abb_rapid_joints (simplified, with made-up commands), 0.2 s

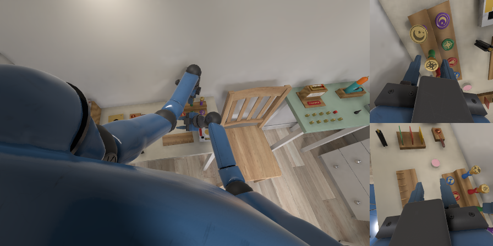R joints -36 15 79 44 -70 -94, 432 216 904, -6 76 -64, 85 38 36, 39. L joints 1 34 59 1 -93 -89, 634 224 879, 0 -1 -100, -100 -4 0, 46. Torso joints 737. Base. Camera 89 27 1644, 43 19 -88, 41 -91 0
T_ROB_R: MoveAbsJ [-35.6,15.1,79.5,44.2,-70.1,-93.8], v10, fine, tool0;
T_ROB_R: g_MoveTo 38.7;
T_ROB_L: MoveAbsJ [1.1,34.1,59.3,0.6,-93.2,-88.9], v10, fine, tool0;
T_ROB_L: g_MoveTo 45.8;
Set_torso [736.8];
Set_base [0.0,0.0,0.0];

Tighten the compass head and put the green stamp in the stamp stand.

Set_base [-0.1,0.0,0.0];
